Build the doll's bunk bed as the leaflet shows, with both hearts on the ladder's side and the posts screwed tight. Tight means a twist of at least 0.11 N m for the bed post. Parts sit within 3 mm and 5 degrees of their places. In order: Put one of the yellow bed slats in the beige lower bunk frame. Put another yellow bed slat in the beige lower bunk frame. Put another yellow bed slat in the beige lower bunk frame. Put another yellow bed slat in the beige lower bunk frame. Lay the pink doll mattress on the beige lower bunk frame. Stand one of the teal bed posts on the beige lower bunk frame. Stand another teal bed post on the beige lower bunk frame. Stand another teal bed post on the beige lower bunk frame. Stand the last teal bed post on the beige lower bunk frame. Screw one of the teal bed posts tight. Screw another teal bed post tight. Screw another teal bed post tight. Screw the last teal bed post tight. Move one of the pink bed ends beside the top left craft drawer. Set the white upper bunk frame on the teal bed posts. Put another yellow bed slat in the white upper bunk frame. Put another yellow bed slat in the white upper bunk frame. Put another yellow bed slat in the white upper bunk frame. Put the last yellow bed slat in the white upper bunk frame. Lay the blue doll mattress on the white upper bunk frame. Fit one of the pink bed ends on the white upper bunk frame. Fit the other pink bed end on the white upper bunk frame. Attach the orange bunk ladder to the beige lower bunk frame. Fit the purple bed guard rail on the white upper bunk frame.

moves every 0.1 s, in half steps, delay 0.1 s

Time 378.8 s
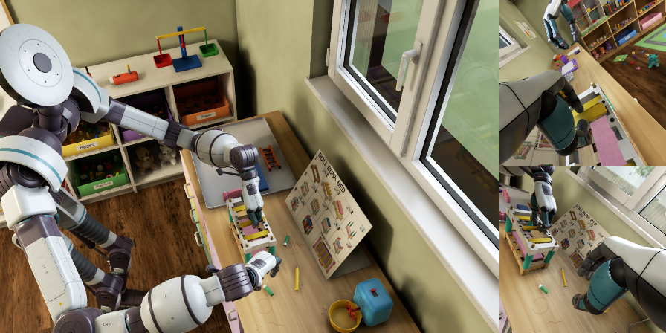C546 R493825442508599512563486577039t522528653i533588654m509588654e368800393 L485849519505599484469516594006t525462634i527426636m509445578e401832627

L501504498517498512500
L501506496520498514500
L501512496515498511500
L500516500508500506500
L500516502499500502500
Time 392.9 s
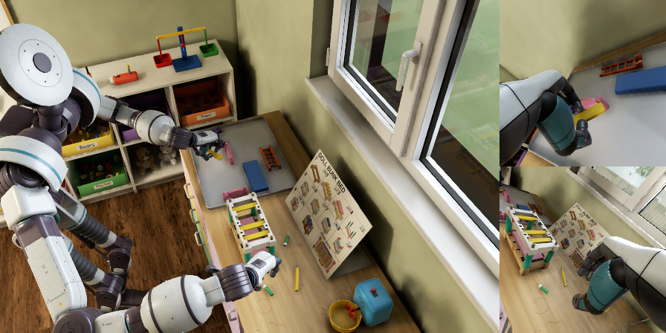C546 R493825442508599512563486577039t522528653i533588654m509588654e368801393 L440869634511598514432518429007t524462633i527425636m509445579e325832677

L541458399496562501500e549478515
L541460399496562501500e552480512
L541460399496560501500e558482509
L543460397496560501500e565482505
L543460397496560501500
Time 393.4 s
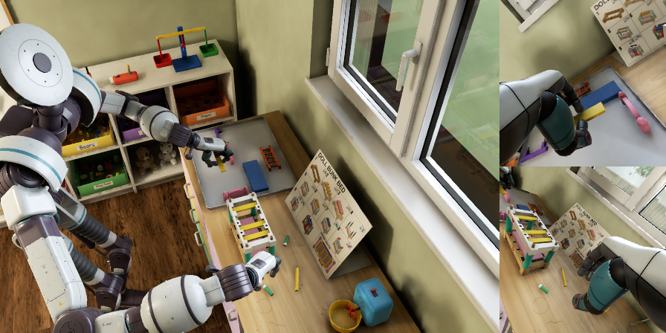C546 R493825442508599512563486577039t522528653i533588654m509588654e368800393 L450859609514599507405515472007t524462633i527425636m509445579e338828680

L543460397496562501500
L543458399496562501500
L543458399496560501500
L543458399496560501500
L543462397496560501500
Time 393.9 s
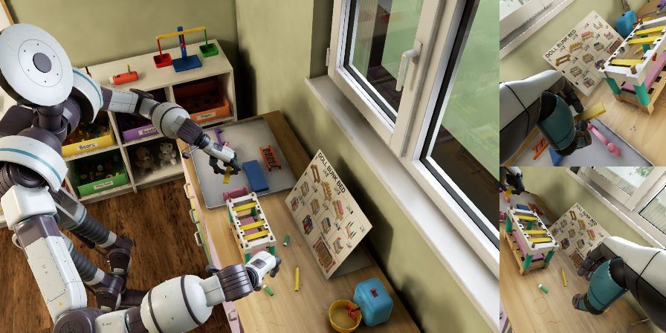C546 R493825442508599512563486577039t522528653i533588654m509588654e368800393 L461850583514599500403513522007t524462633i527425636m509445579e358825677

L543464397496562501500
L544472395496562501500
L544482393496562501500
L543496391498562500500
L544508393498562500500
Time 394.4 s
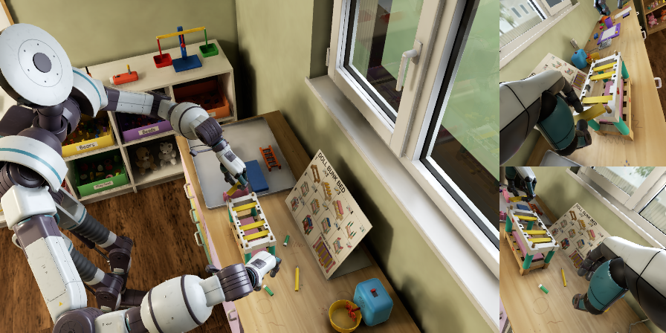C546 R493825442508599512563486577039t522528653i533588654m509588654e368800393 L471843557510599493427512567007t524462633i527425636m509445579e381821666

L541516399499558502500
L536522411497552503500
L528522429496540501500
L518518455498526500500
L508510475498514500500
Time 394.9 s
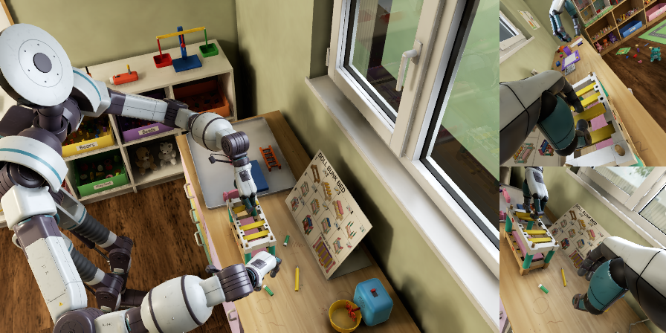C546 R493825442508599512563486577039t522528653i533588654m509588654e368800393 L480847534504599489464512593007t524462633i527425636m509445579e400820648

hold
hold
L500500500500498498500
L502500500
hold
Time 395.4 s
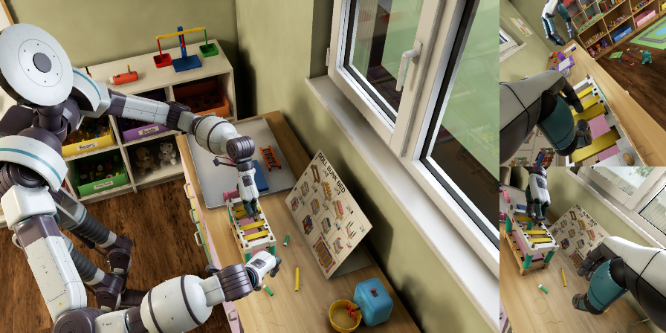C546 R493825442508599512563486577039t522528653i533588654m509588654e368800393 L481849531503599488470513595007t524462633i527425636m509445579e402820645

hold
hold
L500504500501500506500
L500508498505500511500
L501514498505500511500
L502516500502500508500
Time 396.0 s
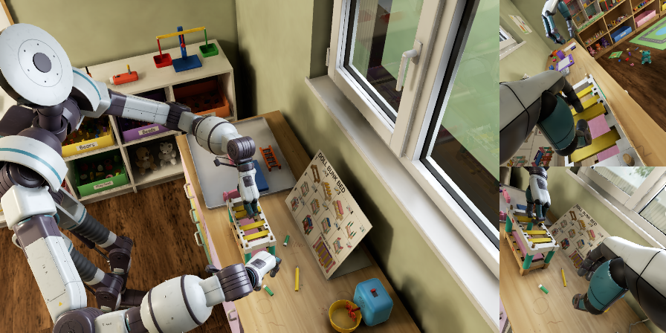C546 R492825442508599512563486577039t522528653i533588654m509588654e368800393 L481849531500599489469511595007t524462633i527425636m509445579e403820644

L500518500501500504500
L500516502
L500516500
L500516500
L500514498
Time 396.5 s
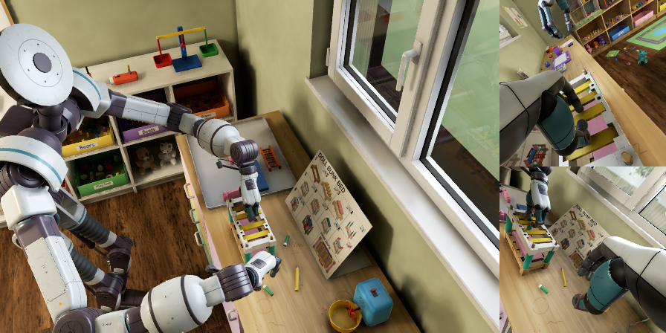C546 R493825442508599512563486577039t522528653i533588654m509588654e368800393 L481853531497599490469508595007t524462633i527425636m509445579e403821643

L500508500
hold
hold
L500504500t501497499i501503499
Lt500501500i500501500
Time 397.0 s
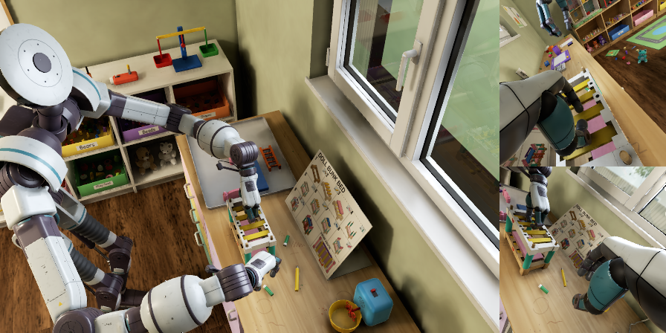C546 R492825442508599512563486577039t522528653i533588654m509588654e368800393 L481855531497599490469508595006t524462633i527425636m509445579e403821642

Li500499500
hold
Lt500502501i500498500
Lt500503501
Lt500506501i499496500
